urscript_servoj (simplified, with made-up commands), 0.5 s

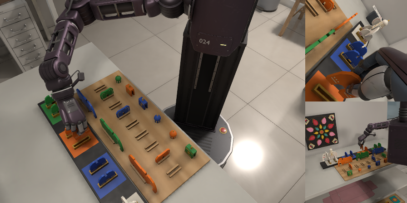R joints 56 79 -65 94 108 -47 -57, 483 -353 889, 19 -8 -98, 55 83 4, 1, tips 12 32 105, 20 47 105, 6 46 106, -9 35 48, -18 34 43. Torso joints 632. Base. Camera 791 -7 1536, -59 -19 -79, -29 96 -1
servoj([0.9755, 1.3712, -1.1365, 1.6326, 1.8773, -0.8240, -0.9999])
rq_move(250)
set_thumb([0.012, 0.032, 0.105])
set_index([0.020, 0.047, 0.105])
set_middle([0.006, 0.046, 0.106])
set_ring([-0.009, 0.035, 0.048])
set_little([-0.018, 0.034, 0.043])
set_torso([0.632])
set_base([0.000, 0.000, 0.0000])

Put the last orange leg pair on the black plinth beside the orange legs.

servoj([0.9299, 1.3230, -1.1394, 1.5333, 1.9167, -0.7989, -1.0990])
rq_move(255)
set_thumb([0.013, 0.044, 0.101])
set_index([0.019, 0.042, 0.104])
set_middle([0.005, 0.038, 0.102])
set_ring([-0.009, 0.036, 0.047])
set_little([-0.018, 0.035, 0.043])
set_base([0.000, 0.000, 0.0001])
